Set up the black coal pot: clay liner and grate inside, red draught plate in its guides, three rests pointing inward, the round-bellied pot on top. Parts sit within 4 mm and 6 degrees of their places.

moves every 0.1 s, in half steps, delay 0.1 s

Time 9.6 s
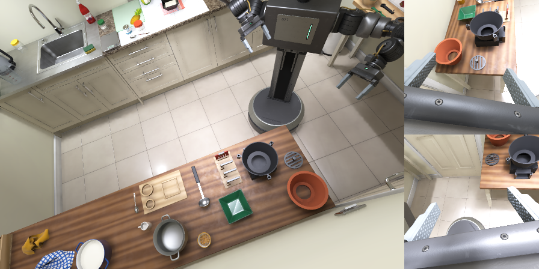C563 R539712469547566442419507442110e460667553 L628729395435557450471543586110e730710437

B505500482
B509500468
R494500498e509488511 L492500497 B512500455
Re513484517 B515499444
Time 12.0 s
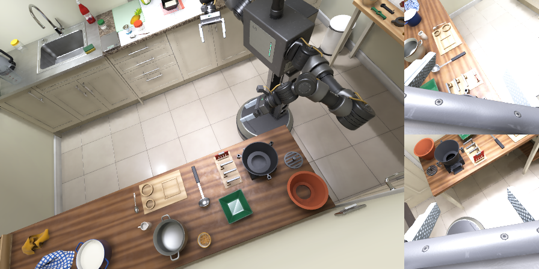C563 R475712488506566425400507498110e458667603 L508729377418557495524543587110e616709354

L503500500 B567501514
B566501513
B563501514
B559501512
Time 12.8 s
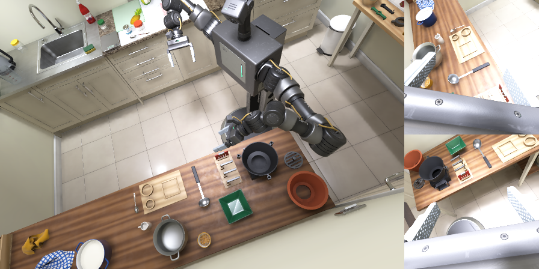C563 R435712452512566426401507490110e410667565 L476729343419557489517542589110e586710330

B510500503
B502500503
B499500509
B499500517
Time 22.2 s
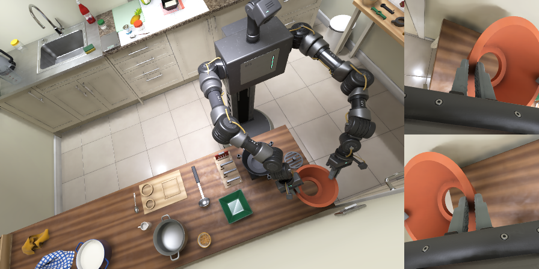C563 R569783293544585471412535468011e489707349 L613783310485584448412464468012e639725405

R499450504 L500446503
R499472504
L502488501
hold
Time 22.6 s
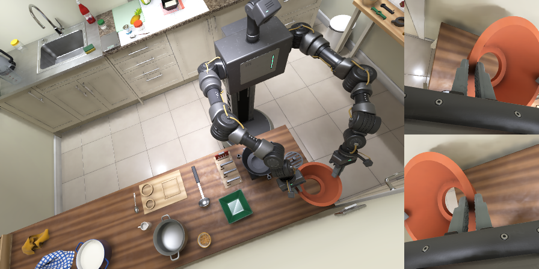C563 R568775293545584471412536468011e488700350 L613775310485584448412464468012e639718405

hold
R470494525 L471492523
R439494547498496499500 L441490548e519502511
R409494568e389474494 L411490569500496500500e522506511
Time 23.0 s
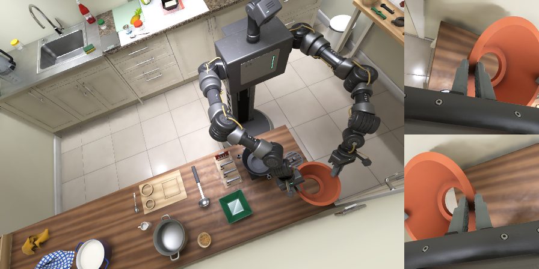C563 R566776295545584470412535468011e486700350 L610775312485584448412465468012e640719405

R399494575498494499500e383472502 L400490578e513506507
R395494577 L397490581e501508498
R400500578500494500500 L400494581500496500500e490498490
R402498575500494500500e388494518 L404494579e478474489
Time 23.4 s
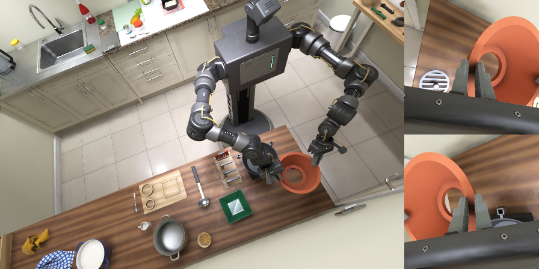C563 R546775309546584470413536467011e463695350 L590775326486584448413465466012e642720407

R401500576500494500500e388500525 L401494579499496502500e468450487
R397500579e392502533 L399494582e456436483
R398494577500494500500 L398488580e444424479
R400500578 L400494581500498500500e429432476
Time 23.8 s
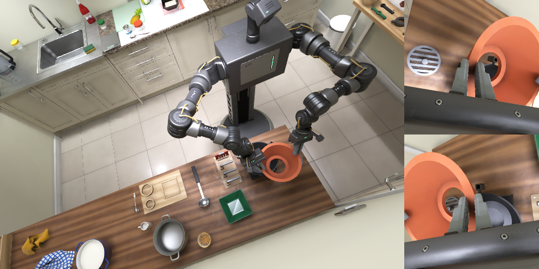C563 R527775323547583471414537465011e441694354 L571775342487584447413465465012e636713403

R406506573499494502500 L408500577500496500500e423442477
R428514556 L430510560e430456481
R453520538e450528521 L455516539e449476488
R477514518 L482510519e475492494
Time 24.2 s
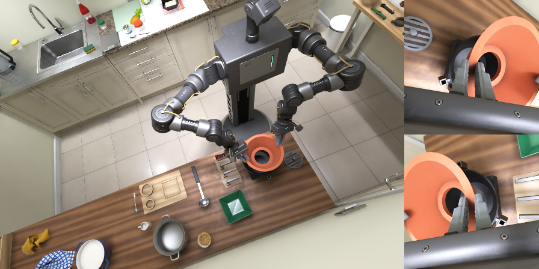C563 R510778336548583472415537464011e421696363 L553777355489584447414465463012e621701398

Le491496499
hold
R500496503
hold
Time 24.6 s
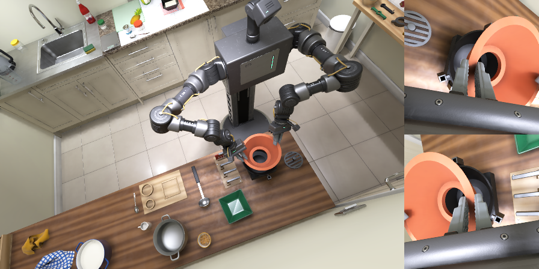C563 R509779337548583473415537464011e418699364 L552778356488585448414465463012e617701398

R499506502 L502504501
R500524500498498503500 L503524500498500503500
R503546500496498505500 L506548499
R503560500 L507562500498498503500
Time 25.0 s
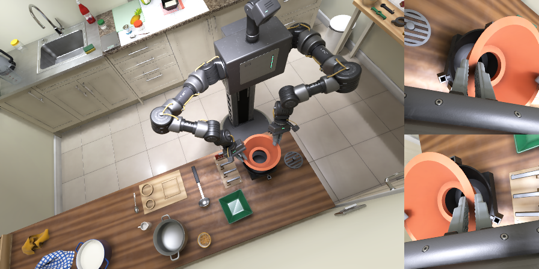C563 R509783337547584472414536464011e418701363 L552782356488584447414465464012e618703397

R502564501498498503500 L507566500
R499562502e507554487 L503562502499498502500
R498556503 L502552501
R496546502 L502542501
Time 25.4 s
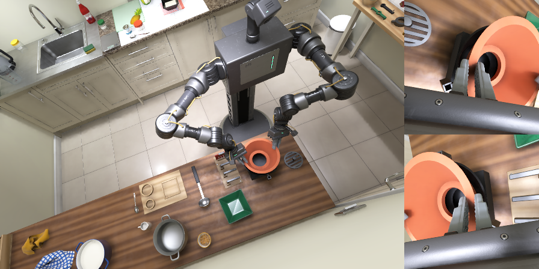C563 R509796337546584472414535463011e420709360 L553796356487584447414463464012e619714396

R496534502 L502530501
R499524502 L503522502e500514500
R500514503 L506514502
R500508503 L504506501
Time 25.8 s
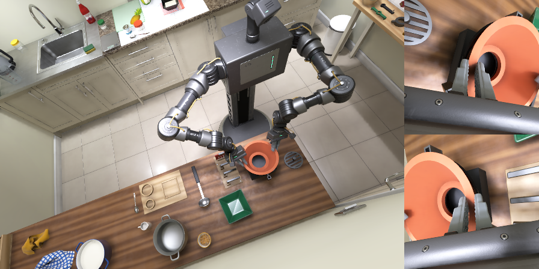C563 R509803337546584472414535463011e420716359 L552803356487584447414463464012e619721396

R499504502 L504502501
hold
hold
R499502502499498502520 L503500500498498499520
hold
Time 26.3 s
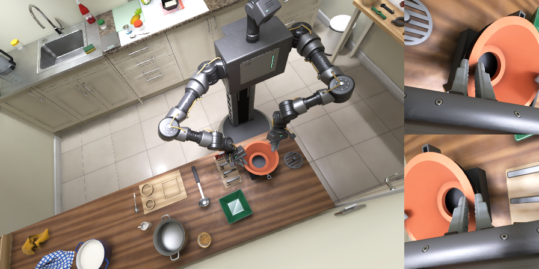C563 R509804337546584472414535463011e421716359 L552804356486584447414463464012e619722396

hold
hold
hold
hold
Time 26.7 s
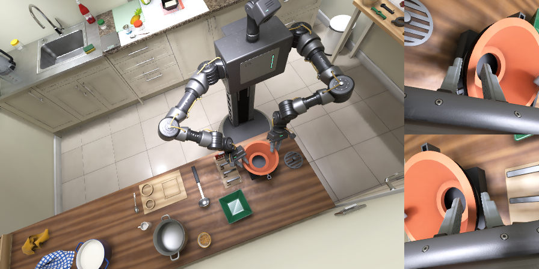C563 R509804337546584472414535463031e421717359 L553804356487583446414463463032e619722396

R499496502 L502496504
R490480507 L507474517
R480458508499500502504 L519452531500502500514
R474434491498502506500 L559458535504512491500
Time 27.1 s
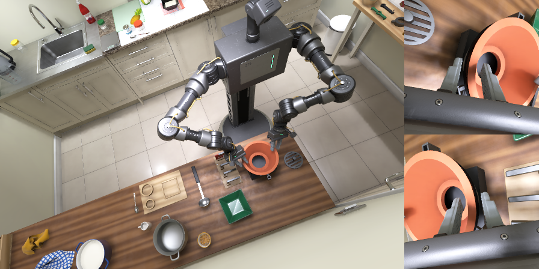C563 R508802338546584472414535463031e420716360 L554801358487583446414463463032e619720396

R477422471497506515500 L598484528511524478500
R487436449494508525500 L618520511516538467500
R501458437491510533500e585430467 L613550493520548462500
R507476431489512536500 L601574479521550464500e534520515
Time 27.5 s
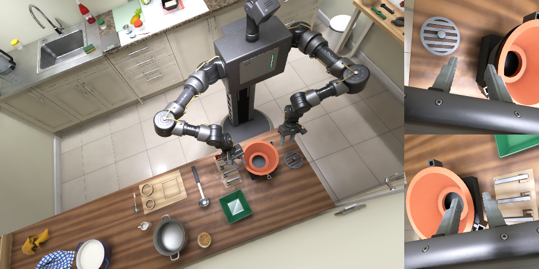C563 R503789332535588468409523465035e420706361 L572800362492589455404480479046e632714401

R505482432488512533500 L585584475521546468500e514524505
R504484444491510526500 L554578477514530478500e500536497
R503488458494506518500 L522562484e495538494
R503492475496504509500 L503534490
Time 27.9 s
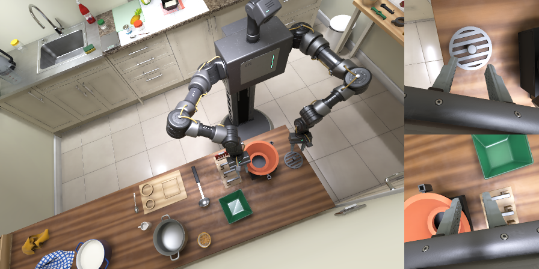C563 R505786319514591460404502471035e439696354 L586815358499594467400500503046e637720403

R501498491
L498500499
L499500502
hold
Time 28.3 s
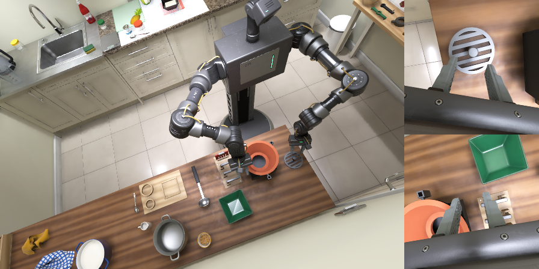C563 R505785317512590459404499472035e443694353 L586818357499594467400500504046e635723403

L498514496
L498538486502502501500
L495560479
L495568477
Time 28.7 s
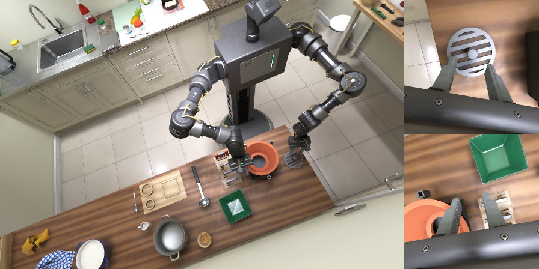C563 R505785317512590459404499472035e443694353 L586823355499595468400500504046e635725402

L497562480
L499546484
L500528490
L501512496
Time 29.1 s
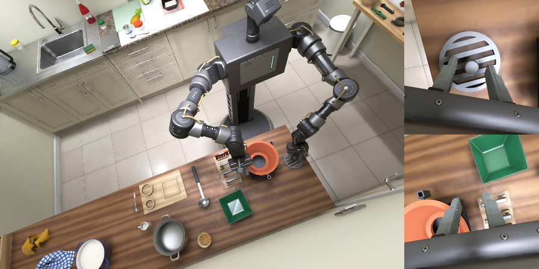C563 R505785317512590459404499472035e443694353 L585834351498595468400500504046e631735402

L500504500
hold
hold
L500498500500500500460
L500498500500500500460
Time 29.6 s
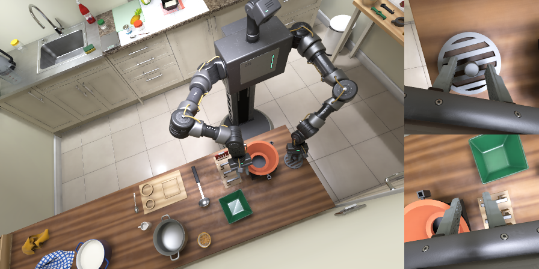C563 R505785317512590459404499472035e443694353 L585835351498595468400500504046e630736401

L500500500500500500460
L500500500500500500468
hold
hold
L500486500
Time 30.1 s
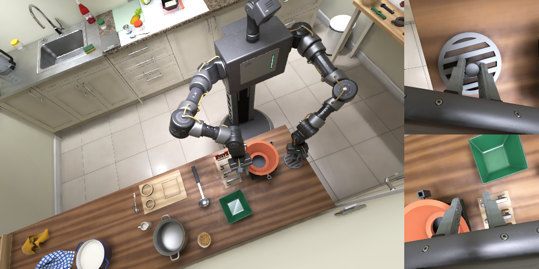C563 R505785317512590459404499472035e443694353 L585835351498595468400500504021e630736401

L500458500
L500422500
L499390502
L499376502e513410499
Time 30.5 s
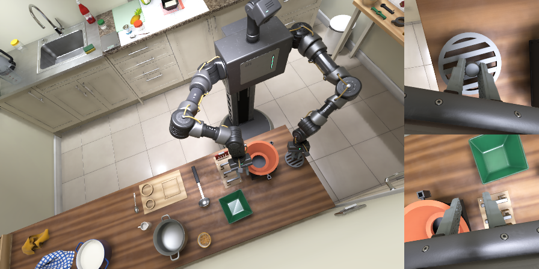C563 R505785317512591459404499472035e443694353 L585826351498595468400500504021e632731401

L498372499e508406503
L501376498e509410509
L501378498e505416511
L500392500e503426512
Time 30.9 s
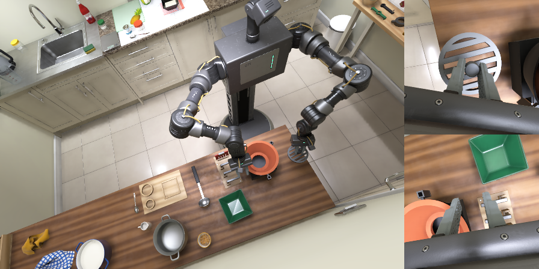C563 R505785317512590459404499472035e443694353 L585801351498595468400500504021e634714402

L499414502e497438510
L499446502
L500474500
hold
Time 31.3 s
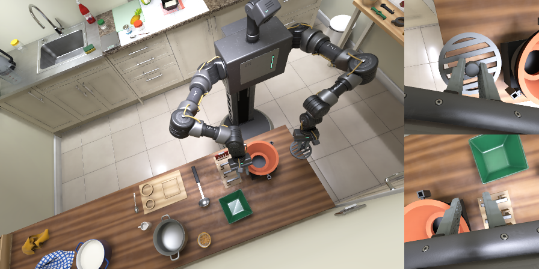C563 R505785317512590459404499472035e443694353 L585787351498595468400500504021e634701404

hold
L500496500
hold
hold
L499496502
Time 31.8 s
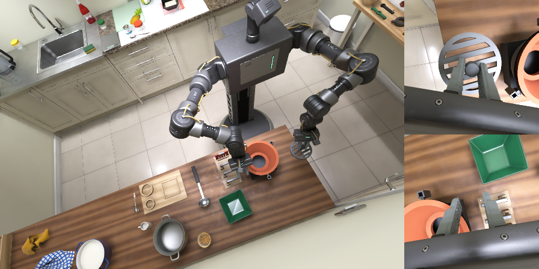C563 R505785317512590459404499472035e443694353 L585787351498595468400500504021e634701405

L499496502
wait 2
B500500502
B500500507
B500500514
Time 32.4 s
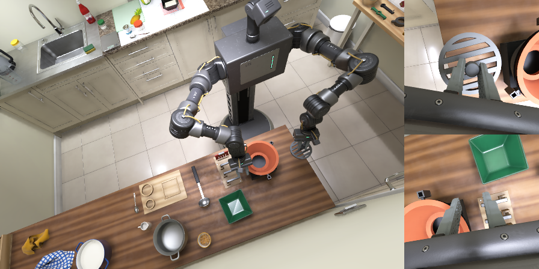C563 R505785317512590459404499472035e443694353 L585786351498595468400500504021e634701405

B501500522
B501500529
R504498501 L503498502 B501500536
B501500542
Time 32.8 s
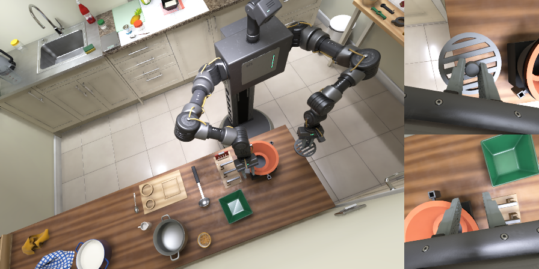C563 R515785316514590460406500466035e451694348 L593786354500595468400500498021e639701411

L502496504 B501500549
B501500555
B501500560
R503500502 B502500565
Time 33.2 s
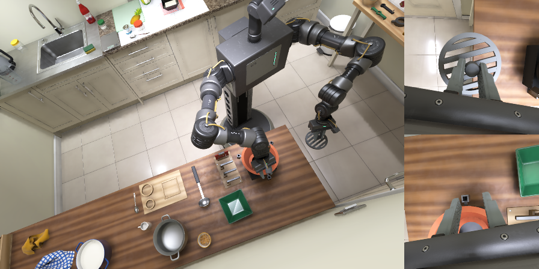C563 R535785316519590462411500455035e471694339 L608786364504595468401500486021e648701428

B502500570
B502500574
B502500577
L500496503 B502500579
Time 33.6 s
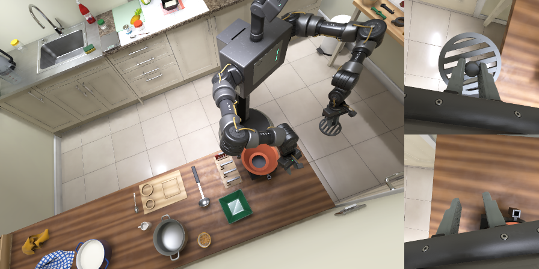C563 R568785321526591466421500438035e502694331 L630786382510595470406500467021e656701454

B502500582
B502500584
B502500584
R499498502 B502500586
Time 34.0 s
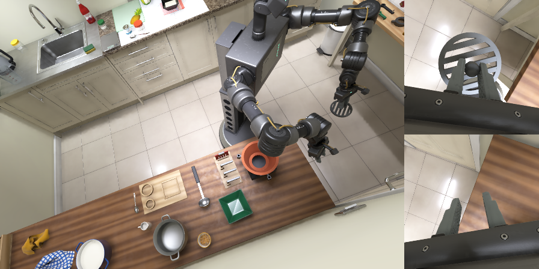C563 R610785338534591475441499419035e539694329 L653786413518595473418500443021e659701486

B502500585
L498496503 B502500584
B502500582
B502500579
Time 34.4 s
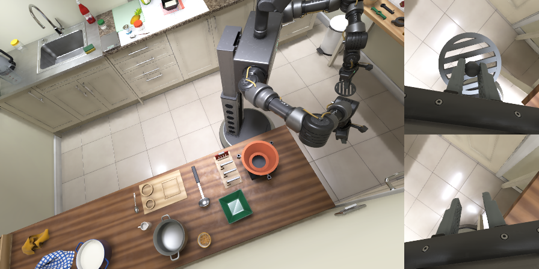C563 R644785364539591484463499407035e577694337 L666786447524595479435500424021e653701519

B502500577
B502500573
L498496499 B502500569
B502500563
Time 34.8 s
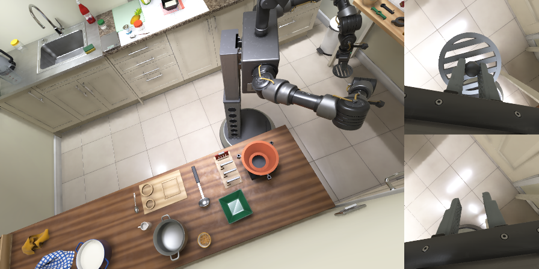C563 R668785394542591493486499401035e609694352 L670786480529595485454500411021e641701547

B502500558
R498498496 B502500553
B501500548
B501500541
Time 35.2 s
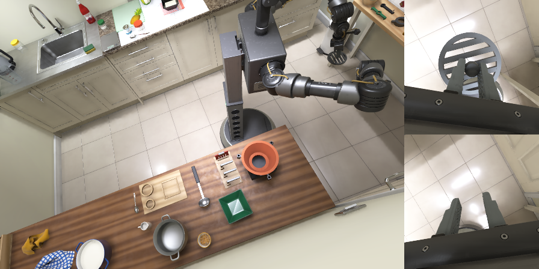C563 R681785420542591501504499400035e631694369 L668786506531595490471500404021e628701567

B501500535
L500496497 B501500527
B500500520
R498500496 B500500512
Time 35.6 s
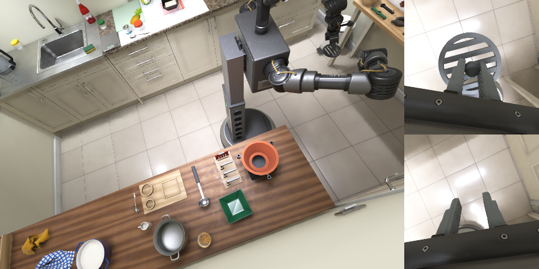C563 R687785437542591506514499401035e642694380 L664786521532595494481500402021e618701577

L498498496 B500500505
B497500501
B490500499
B482500498
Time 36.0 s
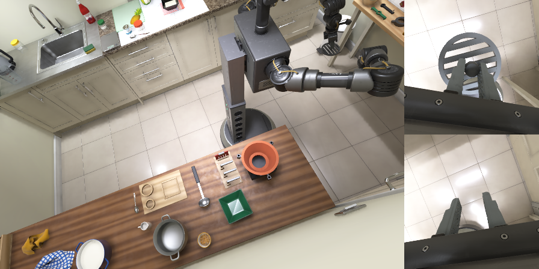C563 R687785440542591507517499401035e644694383 L663787523532595494484500401021e616701578

B475500497
B467500496
R494496498 L494492498 B460500495
B454500495
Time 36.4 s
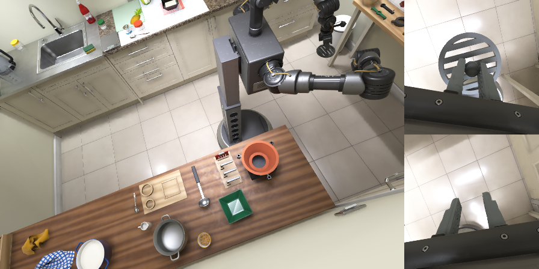C563 R678785437542591506516499401035e634694380 L654787521532595494483500401021e606701576

B449500495
B443500494
B439501494
B434501494
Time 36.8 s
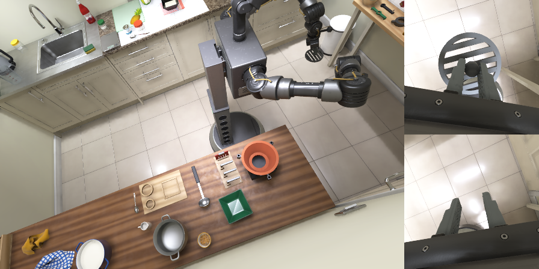C563 R656785430542591506515499401035e611694373 L633787513532595494482500402021e586701569

B432500495
B429500496
B428500494
B428501493
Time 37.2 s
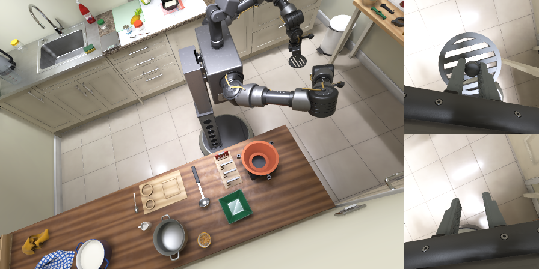C563 R630785422542591505514500401035e581694365 L609786506532595494481500402021e559701562

B427501493
B429501494
B430500496
B435500496
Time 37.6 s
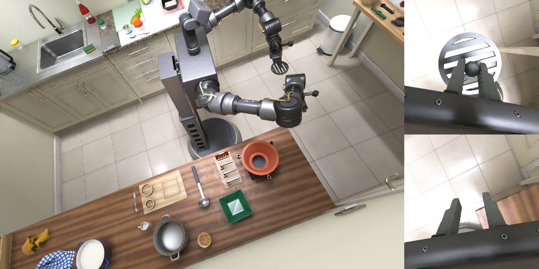C563 R595785411542590504511500401035e548694356 L575786496531595493478500402021e531701554

B438500495
B442500494
B447500495
B453500495
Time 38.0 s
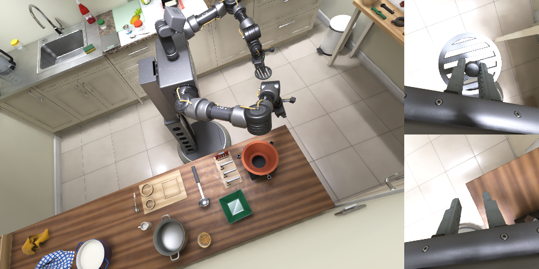C563 R570785405543590504510499401035e520694350 L552786490532595492477500403021e505701548

B458500496
B466500497
B473500498
R504502501499500502500 B481500498
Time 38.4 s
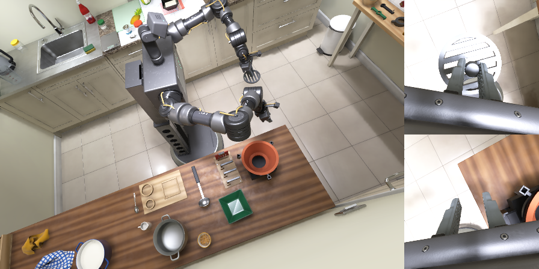C563 R548785399543590503509499400035e501694346 L531786485532595492476500403021e489701543

B488500499
B495500499
B500500495
B503500487
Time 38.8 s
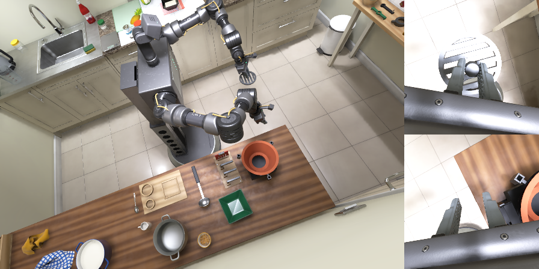C563 R542785398542591503508499400035e495694345 L526786483531595492475500403021e483701542

B504500478
R498500496 B505500469
R496500495 B506500460
L498496496 B507500452
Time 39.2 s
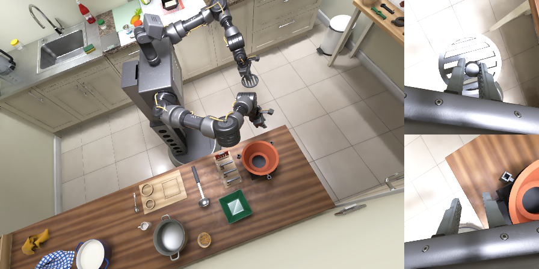C563 R541785389542591500502499400035e490694339 L529786475531595490469500405021e490701536

B508500445
R500500497 L500498497 B509500439
B510500432
B511499427
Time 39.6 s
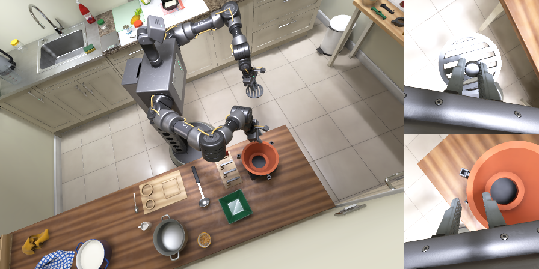C563 R532785365542591493486499401035e474694324 L535786452529595485455500411021e506701519

L497496498 B511499423
L497496498 B512499421
R497498500 B512499419
R497498500 B512499418
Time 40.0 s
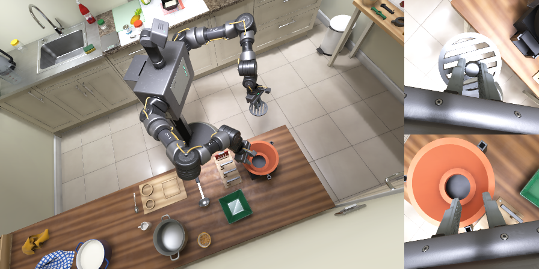C563 R514785334539591484464499407035e448694307 L536786418524595479436500424021e524701490

B512499417
B512499418
B512499421
B512499423
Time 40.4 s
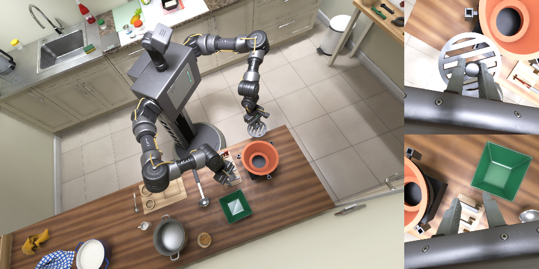C563 R487785307534591475442499418035e416694297 L529786383519595474419500442021e535701455

B511499427
B510499434
B509499439
R500498503 B508499445
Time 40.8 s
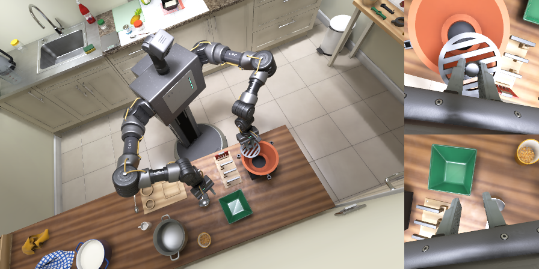C563 R458785288528591468426499433035e387694294 L516787353512595470408500461021e537701423

L500496503 B507500453
B506500461
R502498504 B504500468
B503500477
